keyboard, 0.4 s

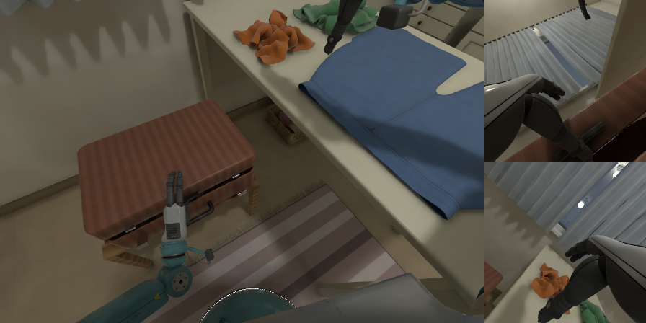R 132 171 411, -25 87 43, -45 -49 74, 96, tips 15 -12 123, 22 106 124, 4 106 125. L -171 531 235, -9 30 95, 3 95 -30, 96, tips 15 13 123, 21 -106 124, 4 -107 125. Base. Head -14 58. Camera 1125, 0 85 53, 100 0 0

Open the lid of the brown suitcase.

L> r2 x8
